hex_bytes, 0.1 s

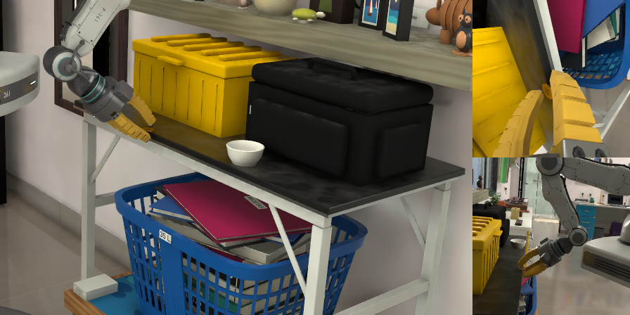R -168 482 1667, 67 65 37, -49 76 -44, 26. Camera 1230, 2 30 95, 100 -7 0

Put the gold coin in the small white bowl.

800800800800800800C11
